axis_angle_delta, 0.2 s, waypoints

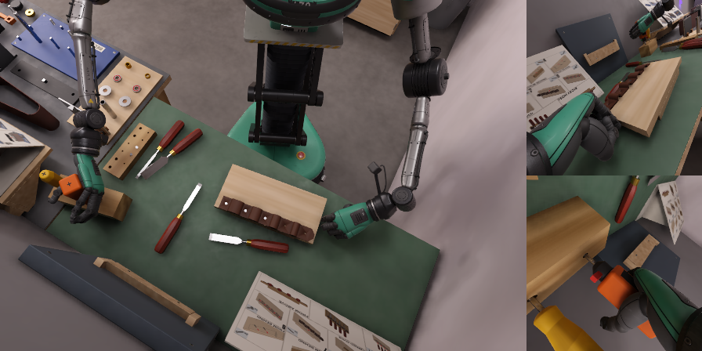R 571 -532 979, 78 -60 -14, 56 79 -26, 57, tips 15 11 125, 21 82 126, 4 84 125, -12 84 122, -27 83 111. L 532 125 852, -3 -42 -91, -53 78 -34, 0, tips 21 -44 81, 18 -48 124, 6 -44 74, -10 -40 66, -22 -39 60. Base. Camera 718 -75 1732, -33 2 -94, -6 100 4

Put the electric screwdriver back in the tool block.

right position: -0.4 -0.1 0.2; rotation: 0.33 -0.36 -0.87 2.3; gripper: 4.6; thumb: -0.1 0.4 -0.1; index: 0.1 -0.6 0.0; middle: 0.0 -0.8 0.1; ring: 0.0 -1.2 0.0; little: -0.1 -0.8 -0.2
left position: 0.0 0.0 0.0; thumb: 0.0 0.0 0.0; index: -0.1 0.0 0.0; middle: 0.0 0.0 0.0; ring: 0.0 0.0 0.0; little: 0.0 0.0 0.0
base: 0.0 0.0 0.0
